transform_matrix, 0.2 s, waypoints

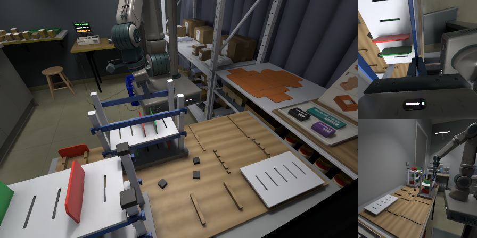R 304 -140 1078, 1 17 -98, -99 11 1, 5. Base. Camera 881 -272 1420, -70 33 -63, 44 90 -1
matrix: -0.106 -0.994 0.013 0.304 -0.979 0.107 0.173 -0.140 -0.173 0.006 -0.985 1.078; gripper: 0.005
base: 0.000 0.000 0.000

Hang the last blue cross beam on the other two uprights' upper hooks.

matrix: -0.107 -0.994 0.014 0.304 -0.979 0.107 0.172 -0.140 -0.173 0.005 -0.985 1.078; gripper: 0.000
